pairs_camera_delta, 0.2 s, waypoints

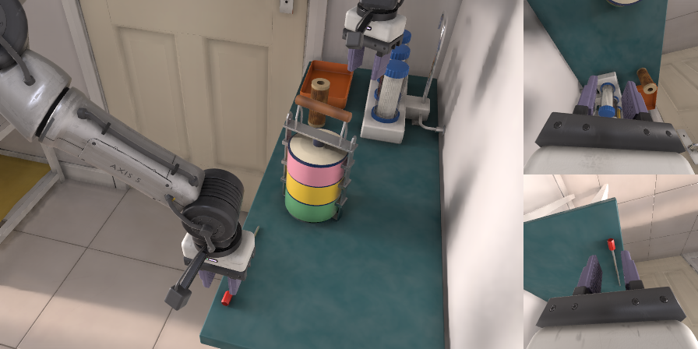R -61 163 711, 1 71 71, -95 -20 22, 33. L 201 -206 855, 0 74 67, -76 -44 49, 40. Base. Camera 681, 1 -74 -67

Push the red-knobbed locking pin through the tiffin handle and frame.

R: position x=-1 y=+10 z=+7 rotation rx=-0.3 ry=+0.0 rz=+0.0 | L: position x=+0 y=+0 z=+0 rotation rx=+0.1 ry=+0.1 rz=+0.1 | base forward=+0 left=+0 turn_left=+0.0
